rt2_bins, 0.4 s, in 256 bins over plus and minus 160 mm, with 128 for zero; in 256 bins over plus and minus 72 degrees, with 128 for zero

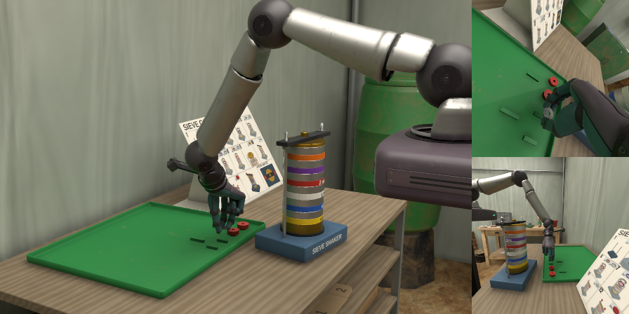R 604 -123 51, 0 -1 -100, 0 -100 0, 16, tips 15 30 124, 24 60 125, 7 62 126, -10 41 58, -22 41 53. Base. Camera -113 1058 551, 48 -84 -23, -87 -50 0

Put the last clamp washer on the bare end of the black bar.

0 114 123 165 128 128 127 252 128 128 128 128 128 128 128 128 128 128 128 128 128 128 128 128 128 128
